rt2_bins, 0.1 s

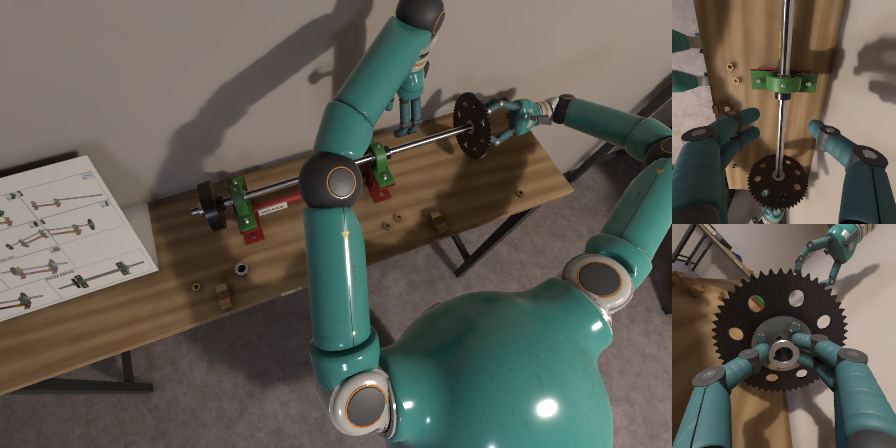R 543 -303 107, 11 99 3, 64 -9 76, 24, tips 0 -23 145, 12 16 145, -12 20 146. L 550 -48 227, 0 0 -100, 100 0 0, 53, tips 0 36 145, 12 -35 147, -12 -35 146. Base. Camera 100 266 841, 39 -16 -91, -35 -94 1

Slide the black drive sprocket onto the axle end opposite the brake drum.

0 127 130 128 128 128 128 236 128 128 128 128 128 128 128 128 128 128 141 122 128 128 128 193 128 127 128 128 129 128 128 128 128 128 128 128
